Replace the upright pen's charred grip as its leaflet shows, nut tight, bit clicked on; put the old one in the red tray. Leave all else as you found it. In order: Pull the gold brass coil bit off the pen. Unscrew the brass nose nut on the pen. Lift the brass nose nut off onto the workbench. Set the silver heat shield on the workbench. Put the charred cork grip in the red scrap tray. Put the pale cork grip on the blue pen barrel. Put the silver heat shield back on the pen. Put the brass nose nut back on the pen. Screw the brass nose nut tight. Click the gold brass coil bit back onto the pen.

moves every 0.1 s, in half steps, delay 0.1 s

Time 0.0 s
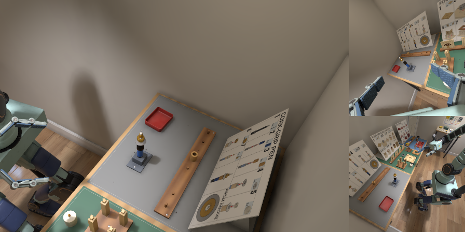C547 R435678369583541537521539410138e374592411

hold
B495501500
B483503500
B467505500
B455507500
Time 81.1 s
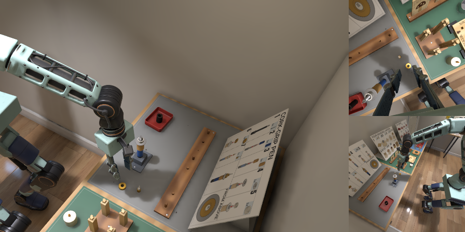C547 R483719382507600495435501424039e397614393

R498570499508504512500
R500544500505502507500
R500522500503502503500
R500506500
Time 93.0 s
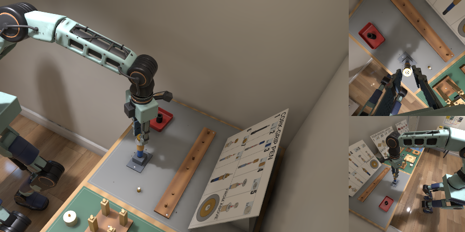C547 R495704410500600500565500424034e412620431

R498498499498384499500
R500500500500382500500
R500498500500386500500
R501498498501384498500
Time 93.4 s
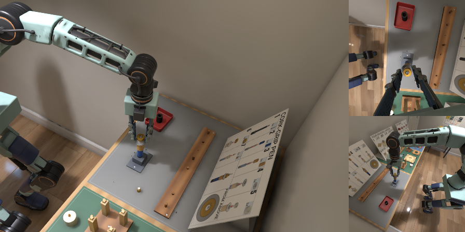C547 R495704410500600500600500501034e410618426

R500498500501384498500
R500500500500384500500
R500500500498384499500
R500500500498382499500
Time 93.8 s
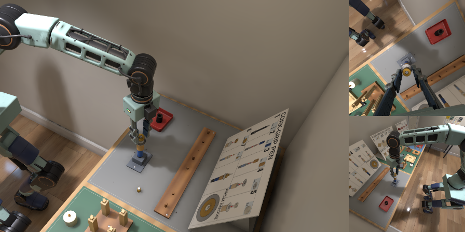C547 R496704410500600500555500584035e409617420

R500500500500384500500
R500500500500384500500
R500500500498384499500
R500498500498384499500
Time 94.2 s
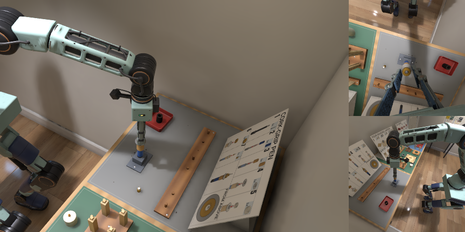C547 R496704410500600500471500596035e409617415

R500498500500386500500
R500500500500384500500
R500500500498384499500
R500500500498384499500
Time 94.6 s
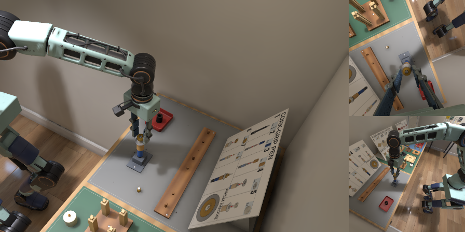C547 R496703410500600500408500539035e408618410

R500500500500384500500
R500500500500386500500
R500498500498384499500
R498500499498384499500
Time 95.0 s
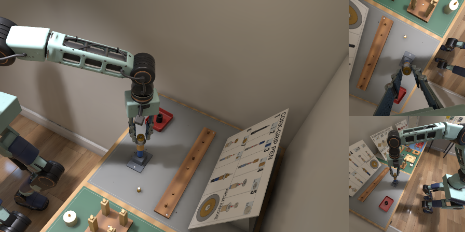C547 R496703410500600500411500455034e408619405

R500500500500384500500
R500500500500384500500
R500498500500386500500
R500500500500418500500
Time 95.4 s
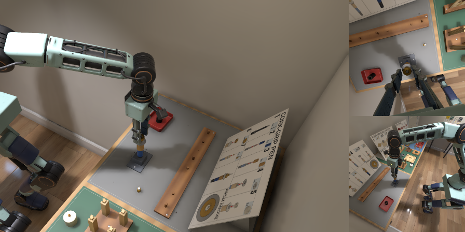C547 R496703410500600500467500406035e408620401

R501500498500466500500
R500500500
hold
R500500500500500500479
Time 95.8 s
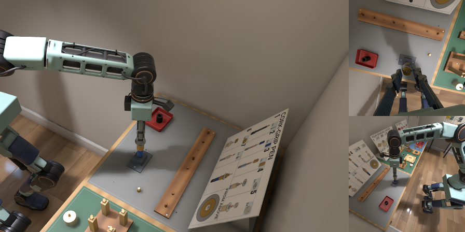C547 R496703410500600500503500400035e409621399

hold
hold
hold
hold
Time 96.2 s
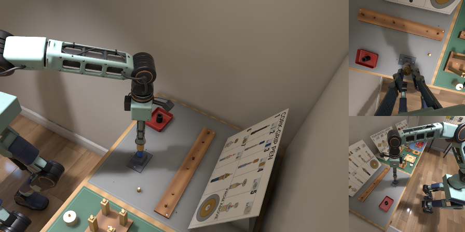C547 R496703410500600500503500400025e409621399

hold
R500500500500502500500
R500500500500534500500
R500500500500582500500
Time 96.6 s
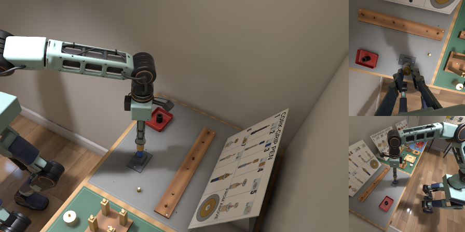C547 R496703410500600500499500400024e409621400

R500500503500608500500
R500502503500614500500
R500502500502616501500
R500502500502616501500
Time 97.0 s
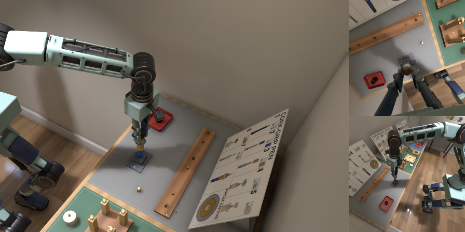C547 R496703410500600500428500431024e408619405

R500502500500616500500
R502502501500618500500
R500502500502616501500
R500502500502616501500
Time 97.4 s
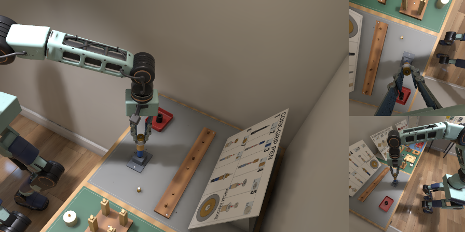C547 R496703410500600500401500511024e409618409

R500502500500616500500
R499502502500614500500
R500502500502616501500
R502502501502616501500
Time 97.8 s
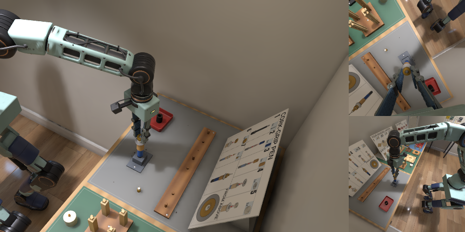C547 R496703410501600500444501583024e408617414

R500502503502614501500
R499502502502616501500
R500502500502618501500
R502502501502616501500
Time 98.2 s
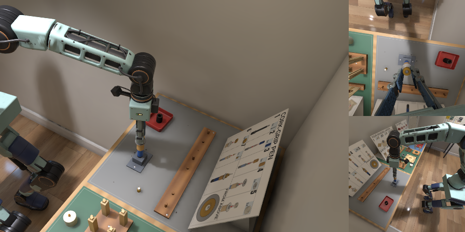C547 R496703410500600500517500599024e409617418

R502502501502616501500
R500502500502614501500
R500502500502616501500
R500502500500616500500
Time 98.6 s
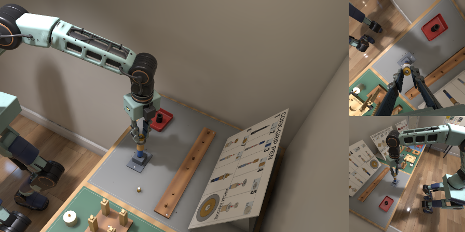C547 R496703410500600500591500541024e410618424

R500502500500616500500
R500504500500616500500
R500504500502616501500
R499504502502616501500
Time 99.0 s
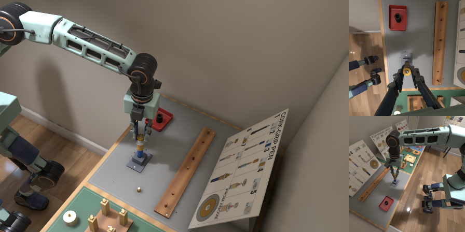C547 R496703410500600500594500466024e410618427

R499504502500616503500
R499504502500616503500
R502504501500616503500
R502504501502614501500
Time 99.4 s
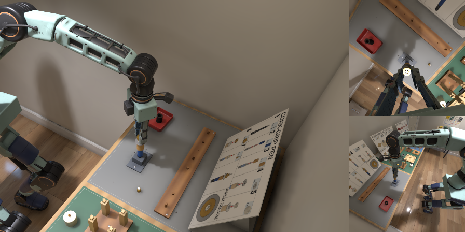C547 R496703410500600500534500406024e411620432

R502504501502582501500e508512525
R499504502500536500500
hold
hold
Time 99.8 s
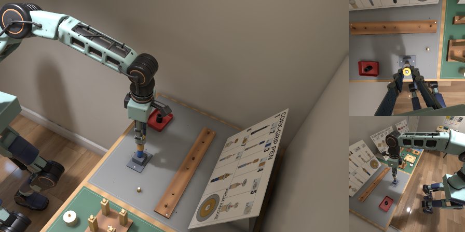C547 R496703410501600500476500403024e412621437

R500504500502498501510
hold
hold
R500498500500500500500
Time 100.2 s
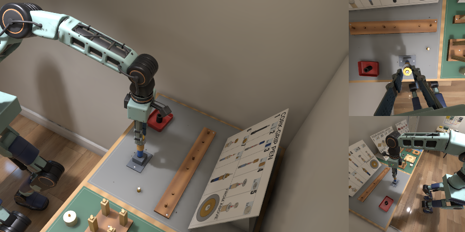C547 R496704410500600500477500403034e413622437

R500498500500498500500
R500500500500466500500
R500500500498420499500
R501500498498390499500
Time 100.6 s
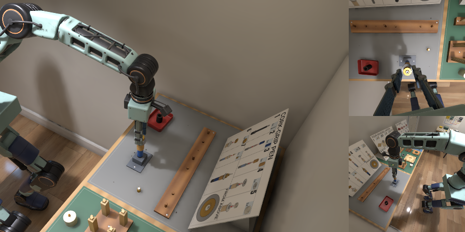C547 R496704410500600500486500401034e413622436

R500498500500384500500
R500500500500384500500
R500500500501384498500
R500500500501384498500
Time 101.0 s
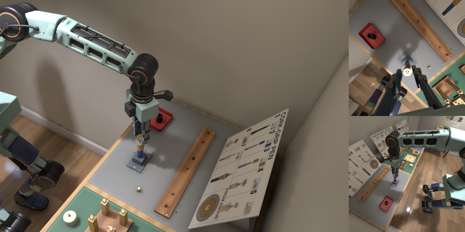C547 R496704410500600500573500431034e411619430

R500500500498384499500
R500500500498384499500
R500498500500384500500
R501498498500384500500
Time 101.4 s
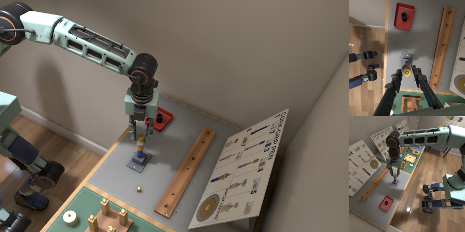C547 R496704410500600500599500512034e410618425

R500500500500384500500
R500500500501384498500
R500500500501386498500
R500500500498384499500
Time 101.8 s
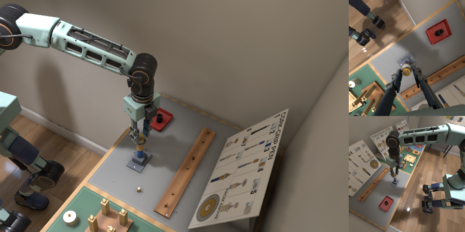C547 R496704410500600500564500577034e410617421

R500500500498384499500
R500500500500384500500
R498500499500384500500
R500500500498384499500
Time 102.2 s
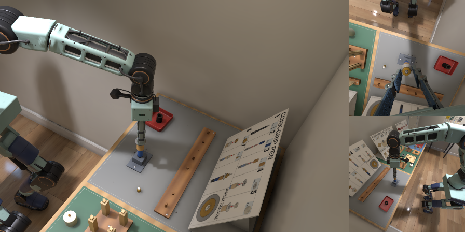C547 R496703410500600500482500598034e409617416

R500500500498384499500
R500500500500384500500
R500500500500386500500
R500500500498384499500
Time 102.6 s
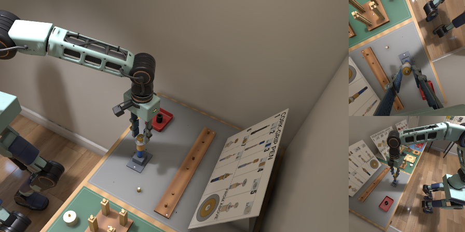C547 R496704410500600500413500549034e409618411

R500500500498384499500
R500500500500384500500
R500500500500384500500
R500500500500384500500
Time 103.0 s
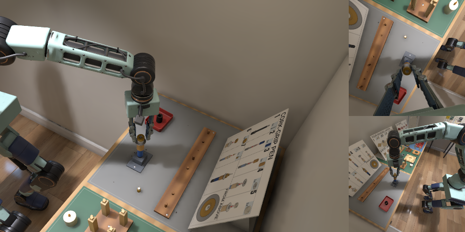C547 R496703410500600500411500455034e409619405

R500500500500382500500
R500500500498384499500
R498500499498386499500
R498500499500420500500
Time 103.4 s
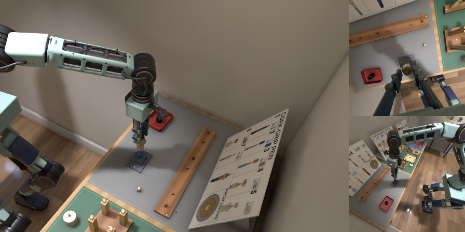C547 R496703410500600500467500406034e409620401

R500500500502466501500
R502500501500492500500
hold
R500500500500502500479
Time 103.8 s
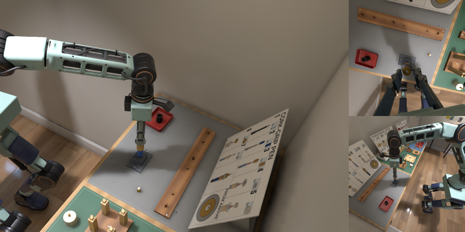C547 R496704410500600500503500400034e409621399

hold
hold
hold
hold
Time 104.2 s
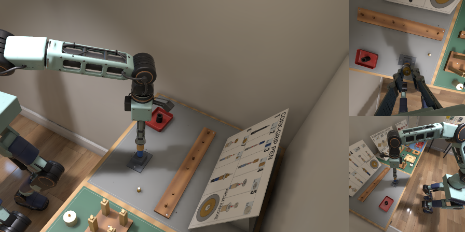C547 R496704410500600500502500400025e409621399

R500500500500534500500
R499500502500582500500
R499500502500608500500
R500500500500614500500
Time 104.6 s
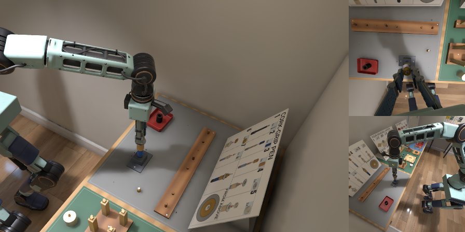C547 R496704410500600500474500404025e409620401

R500500500502616501500
R502500501502618501500
R500500503500616500500
R499500502500616500500
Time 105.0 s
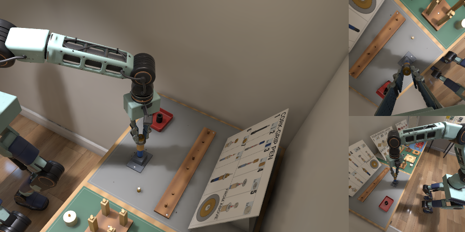C547 R496704410500600500405500468025e409618407

R500502500500616500500
R500502500502616501500
R500502500502616501500
R500502500502616501500
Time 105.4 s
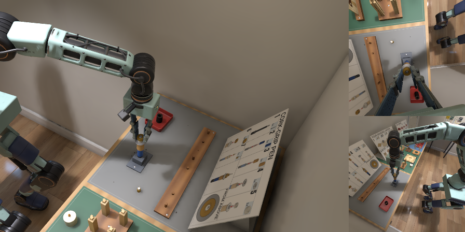C547 R496704410500600500409500542025e409618411

R499502502502616501500
R500502503502616501500
R500502503502616501500
R502502501502616501500
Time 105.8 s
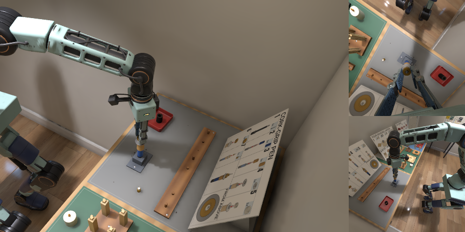C547 R496704410500600499485501599025e409617417

R500502500502616501500
R500502500502616501500
R500502500503616500500
R502502501502616501500
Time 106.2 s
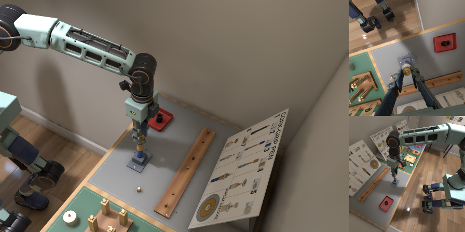C547 R496704410500600499557501582025e410617421

R502502501502616501500
R500502500500616500500
R500502500500616500500
R500502500500616500500
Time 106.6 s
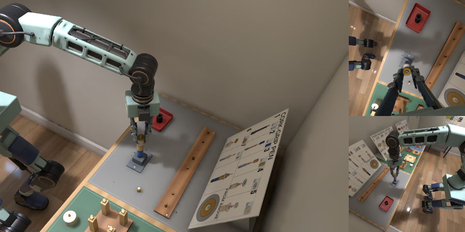C547 R496704410500600500600500498025e410618426

R500504500502616501500
R499504502502616501500
R499504502500616503500
R499504502500618503500
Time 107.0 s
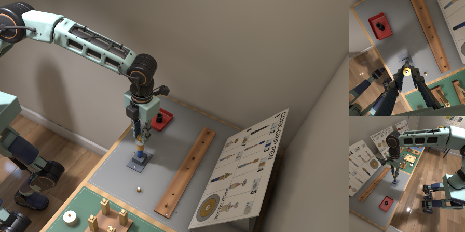C547 R496704409501600500563499422025e411619431

R499504502502616501500
R499504502502614501500
R500504500502582501500e509514521
R502504501502534501500
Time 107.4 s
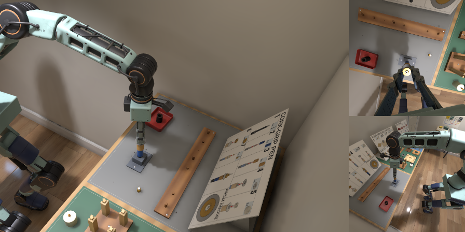C547 R496703409501600500484500401025e412621436

hold
R500504503502500501500
hold
R499504502500498500510
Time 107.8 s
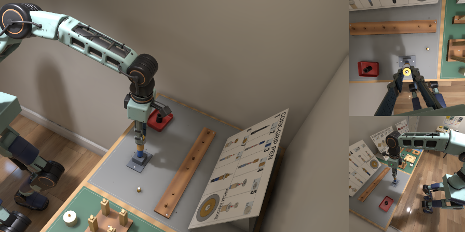C547 R496703409500600500476500403025e413622436

hold
hold
R501500498502500501500
R500498500502498501500
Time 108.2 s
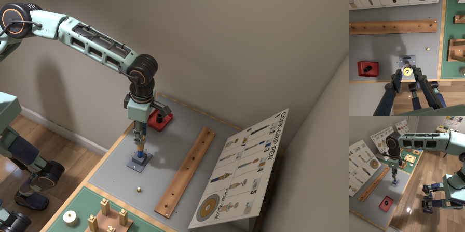C547 R496704410500600500477500403035e413622436

R500500500500466500500
R500500500498418499500
R500500500498392499500
R500498500501384498500
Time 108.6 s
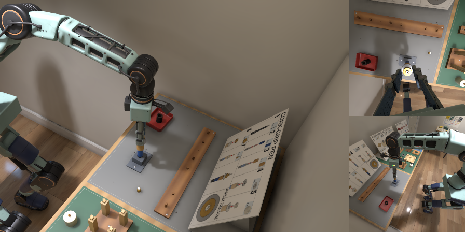C547 R496704410500600499516499401035e412621434

R500500500501384498500
R501500498498384499500
R500500500498384499500
R500498500500384500500
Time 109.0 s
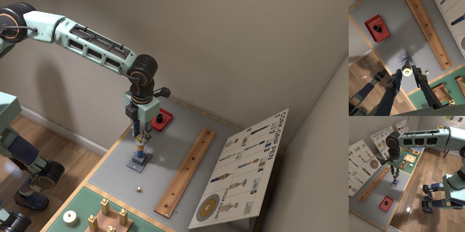C547 R496704410500600500586500449035e411619428

R498498499500384500500
R500500500500384500500
R500500500498384499500
R500500500500384497500
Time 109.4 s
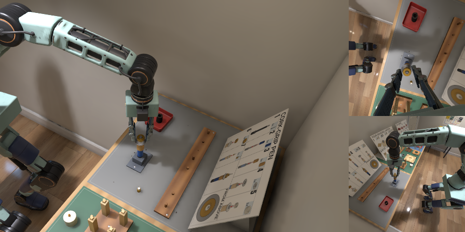C547 R496704410500600500597500522035e410618425

R500500500500386500500
R500500500500384500500
R500500500500384500500
R498500499500384500500
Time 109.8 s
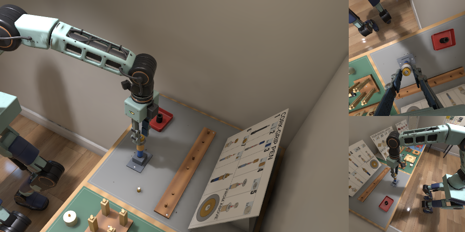C547 R496704410500600500535500594035e409617418

R500500500500384500500
R500502500498382499500
R500500500498384499500
R500500500500384500500
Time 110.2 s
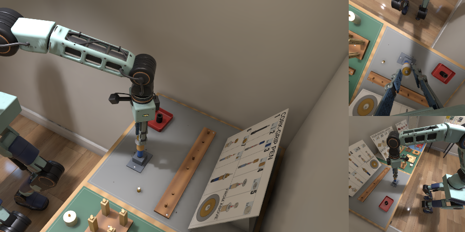C547 R496704410500600500461500592035e409617415

R500500500500384500500
R501500498498384499500
R500500500498384499500
R500500500500384500500
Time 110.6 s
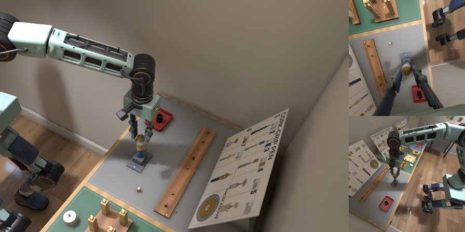C547 R496704410500600500402500518035e409618409

R500500500500386500500
R500500500500384500500
R500500500500384500500
R500500500498384499500
